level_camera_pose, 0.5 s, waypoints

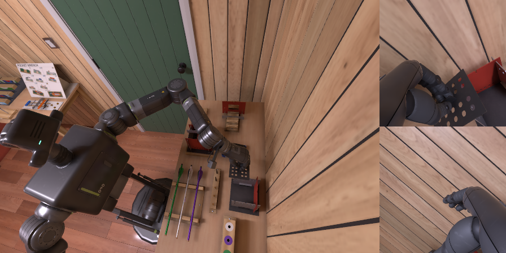R -217 530 -71, 49 -11 87, 84 -19 -50, 96, tips 15 -12 123, 21 106 124, 4 106 125, -13 107 122, -28 104 102. L 88 774 280, 8 99 -12, -98 10 19, 0, tips 14 -38 124, 24 -51 125, 6 -51 125, -10 -43 56, -22 -42 51. Base. Camera 981, -15 82 55, 98 17 0
R446632232549489587584481450096t500500500i500500500m500500500r500500500l500500500 L522693320508599488402510519000t500500500i500500500m500500500r500500500l500500500 B500500500

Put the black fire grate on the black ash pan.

L529702301508598483402511518000t501487495i498506497m499507496r500501500l500500501
